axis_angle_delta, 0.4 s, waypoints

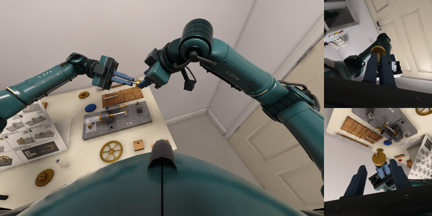R 444 58 308, 36 61 -71, -93 33 -20, 46. L 468 117 280, -30 -94 -14, 74 -33 59, 7. Base. Head 0 50. Camera 106 0 561, 64 0 -77, 0 -100 0

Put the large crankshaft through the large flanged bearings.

right position: 1.0 2.2 -3.0; rotation: -0.49 -0.86 -0.13 3.5
left position: 0.0 0.0 0.0; rotation: -0.78 -0.60 -0.19 0.1; gripper: 0.0
base: 0.0 0.0 0.0
